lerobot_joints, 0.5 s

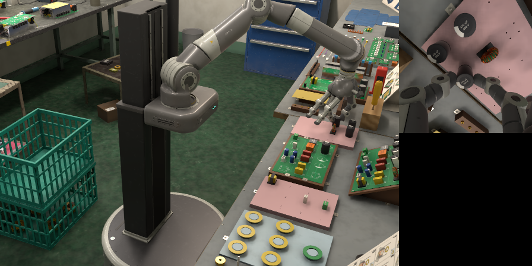R joints -58 51 -47 78 15 80 119, 617 325 61, -1 -1 -100, -70 -71 2, 25, tips 0 -26 176, 30 117 163, 0 22 178, -30 118 163. Torso joints 655. Base. Camera 777 -1396 881, -36 79 -49, 90 43 3
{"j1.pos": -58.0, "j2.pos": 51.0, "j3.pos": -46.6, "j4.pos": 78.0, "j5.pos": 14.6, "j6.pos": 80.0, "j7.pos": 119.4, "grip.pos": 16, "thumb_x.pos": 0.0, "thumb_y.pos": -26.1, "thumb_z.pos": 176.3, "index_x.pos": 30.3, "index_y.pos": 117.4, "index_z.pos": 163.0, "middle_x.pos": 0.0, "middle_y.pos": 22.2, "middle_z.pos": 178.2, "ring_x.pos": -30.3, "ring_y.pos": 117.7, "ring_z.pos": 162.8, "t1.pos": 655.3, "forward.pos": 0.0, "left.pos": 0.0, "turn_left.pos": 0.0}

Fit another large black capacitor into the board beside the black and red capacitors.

{"j1.pos": -54.7, "j2.pos": 43.6, "j3.pos": -42.9, "j4.pos": 80.4, "j5.pos": 6.7, "j6.pos": 80.6, "j7.pos": 98.5, "grip.pos": 7, "thumb_x.pos": 0.0, "thumb_y.pos": -19.2, "thumb_z.pos": 174.3, "index_x.pos": 30.3, "index_y.pos": 101.9, "index_z.pos": 173.4, "middle_x.pos": 0.0, "middle_y.pos": 12.6, "middle_z.pos": 175.4, "ring_x.pos": -30.3, "ring_y.pos": 102.2, "ring_z.pos": 173.2, "t1.pos": 655.3, "forward.pos": 0.0, "left.pos": 0.0, "turn_left.pos": 0.0}
